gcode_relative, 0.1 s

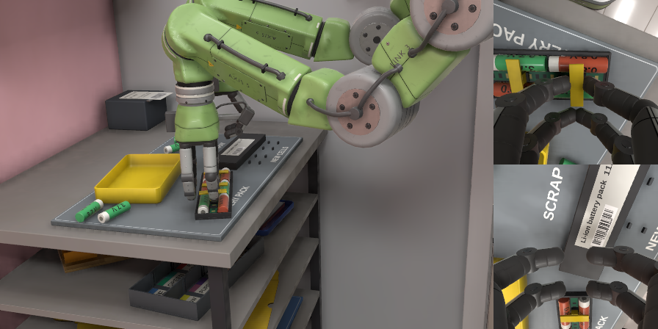R 466 -183 63, 0 0 -100, -97 -23 0, 19, tips 19 -17 130, 18 17 130, -18 17 130, -18 -18 130. L 431 56 45, 0 0 -100, -23 97 0, 7, tips 19 12 146, 18 -11 146, -18 -4 145, -18 6 145. Base. Camera 116 1002 425, 23 -92 -32, -97 -23 -5

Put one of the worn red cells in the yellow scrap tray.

T1 G91 G1 X-1.4 Y4.8 Z0.1 A0.0 B-0.2 C0.0 S18.2
T2 G91 G1 X0.4 Y-0.2 Z3.5 A0.0 B0.0 C0.0 S0.0
